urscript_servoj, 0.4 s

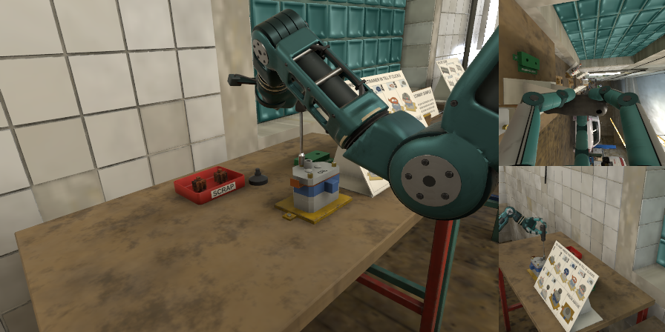R joints -8 19 112 -31 -84 74, 593 -116 287, 53 -85 -8, -45 -36 81, 31, tips 0 -21 150, 18 10 150, -26 15 150. Torso joints 758. Base. Camera 84 351 346, 79 -51 -34, -56 -82 -8
servoj([-0.1481, 0.3240, 1.9513, -0.5409, -1.4736, 1.2971])
rq_move(202)
set_thumb([0.000, -0.021, 0.150])
set_index([0.018, 0.010, 0.150])
set_middle([-0.026, 0.015, 0.150])
set_torso([0.758])
set_base([0.000, 0.000, 0.0000])

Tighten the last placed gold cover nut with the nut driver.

servoj([-0.2164, 0.5340, 1.5769, -0.8260, -1.5792, 1.6860])
rq_move(228)
set_thumb([-0.002, -0.009, 0.145])
set_index([-0.012, 0.006, 0.133])
set_middle([0.016, -0.001, 0.121])
set_base([0.000, 0.000, -0.0001])
